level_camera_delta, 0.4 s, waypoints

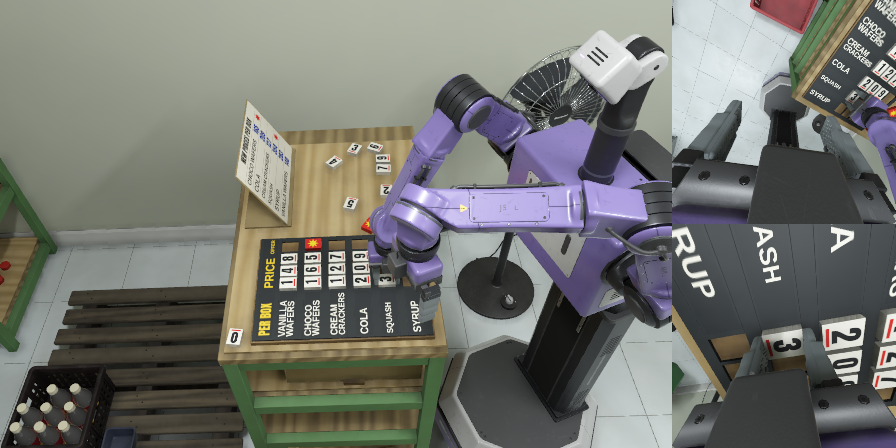R 72 1216 892, 0 100 0, -100 0 -1, 43. L 96 858 597, 0 100 0, -35 0 94, 94. Base. Camera 1262, -4 75 66, 100 5 0

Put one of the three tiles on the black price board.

R500501500500500500511 L500500500 B500500501
